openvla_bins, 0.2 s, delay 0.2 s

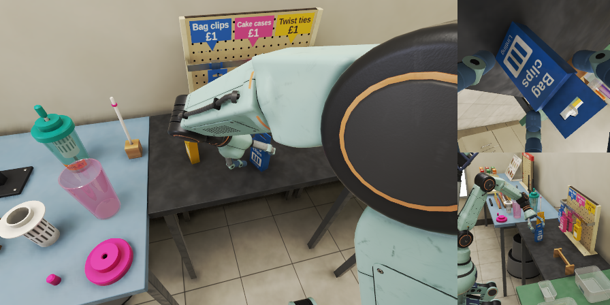R 70 -9 613, 56 21 80, 59 -78 -21, 83, tips 0 -49 147, 43 25 147, -43 24 147. Base. Camera 517, 0 -69 -72

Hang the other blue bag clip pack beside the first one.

129 129 130 128 128 128 148 128 128 128 128 128 128 128 128 128 128 128 128
